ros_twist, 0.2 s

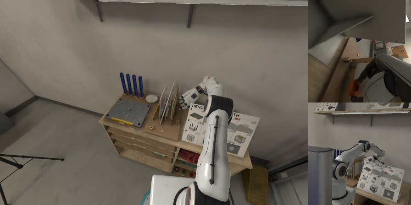R 719 -8 119, 30 48 -82, -85 52 0, 26, tips 21 33 177, 22 97 178, 9 64 89, -14 61 80, -31 60 72. Base. Camera 25 163 821, 72 6 -70, 8 -100 0

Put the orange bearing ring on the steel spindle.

twist: {linear: {x: 0.039, y: -0.011, z: 0.158}, angular: {x: 0.00, y: 0.00, z: 0.00}}
gripper: {position: 0.011}
thumb: {thumb_x: 0.000, thumb_y: 0.000, thumb_z: 0.000}
index: {index_x: 0.000, index_y: 0.000, index_z: 0.000}
middle: {middle_x: 0.000, middle_y: 0.000, middle_z: 0.000}
ring: {ring_x: 0.000, ring_y: 0.000, ring_z: 0.000}
little: {little_x: 0.000, little_y: 0.000, little_z: 0.000}
cmd_vel: {linear: {x: 0.000, y: 0.000}, angular: {z: 0.00}}
